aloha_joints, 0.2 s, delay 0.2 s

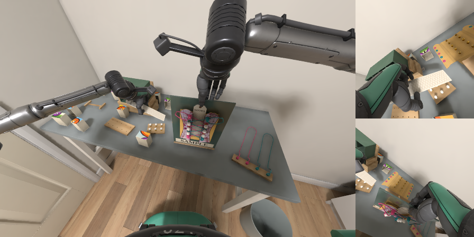R joints 105 40 -81 125 68 -104 95, 424 -79 309, 0 0 -100, 96 -26 0, 0, tips 16 31 123, 22 44 123, 5 46 123, -12 50 120, -27 56 109. L joints 76 51 -77 105 51 -66 51, 558 160 151, 0 0 -100, -99 12 0, 23, tips 16 -20 107, 17 -72 108, 6 -45 63, -10 -43 55, -22 -42 50. Torso joints 283. Base. Head 0 41. Camera 121 0 539, 69 0 -72, 0 -100 0
[1.335, 0.891, -1.347, 1.827, 0.884, -1.150, 0.888, 0.24, 0.016, -0.020, 0.107, 0.017, -0.072, 0.108, 0.006, -0.045, 0.063, -0.010, -0.043, 0.055, -0.022, -0.042, 0.050, 1.836, 0.699, -1.418, 2.185, 1.190, -1.810, 1.656, 0.00, 0.016, 0.031, 0.123, 0.022, 0.044, 0.123, 0.005, 0.046, 0.123, -0.012, 0.050, 0.120, -0.027, 0.056, 0.109, 0.283, 0.000, 0.000, 0.000, 0.000, 0.720]

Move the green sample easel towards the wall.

[1.337, 0.891, -1.346, 1.829, 0.885, -1.153, 0.888, 0.08, 0.017, -0.027, 0.105, 0.018, -0.064, 0.106, 0.006, -0.045, 0.063, -0.010, -0.044, 0.055, -0.022, -0.041, 0.051, 1.930, 0.693, -1.428, 2.153, 1.275, -1.806, 1.641, 0.00, 0.018, 0.052, 0.116, 0.020, 0.034, 0.118, 0.005, 0.040, 0.120, -0.012, 0.050, 0.120, -0.028, 0.055, 0.109, 0.282, 0.000, 0.000, 0.000, -0.001, 0.719]
